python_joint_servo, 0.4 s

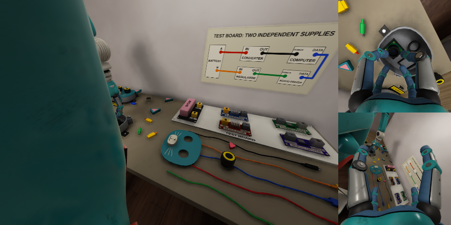R joints 36 57 -3 139 117 -53 82, 288 -111 453, 1 98 -18, 99 -3 -11, 126, tips 0 -73 123, 72 0 123, 0 72 123, -72 0 123. L joints -5 124 -60 135 -112 21 -105, 131 517 76, 0 0 -100, -81 -59 0, 38, tips 0 26 124, 26 0 123, 0 -25 123, -25 0 123. Torso joints 543. Base. Head 59 31. Camera 122 77 310, 44 73 -52, 86 -52 0
right.servo_j([0.636, 0.988, -0.060, 2.424, 2.047, -0.920, 1.439])
right.gripper.move(0.126)
right.move_thumb(0.000, -0.073, 0.123)
right.move_index(0.072, 0.000, 0.123)
right.move_middle(0.000, 0.072, 0.123)
right.move_ring(-0.072, 0.000, 0.123)
left.servo_j([-0.081, 2.164, -1.053, 2.351, -1.949, 0.370, -1.835])
left.gripper.move(0.038)
left.move_thumb(0.000, 0.026, 0.124)
left.move_index(0.026, 0.000, 0.123)
left.move_middle(0.000, -0.025, 0.123)
left.move_ring(-0.025, 0.000, 0.123)
torso.move(0.543)
base.move(0.000, 0.000, 0.000)
head.move(1.026, 0.546)

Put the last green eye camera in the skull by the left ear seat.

left.servo_j([0.179, 2.138, -1.282, 2.356, -1.933, 0.435, -1.895])
left.gripper.move(0.039)
left.move_middle(0.000, -0.026, 0.123)
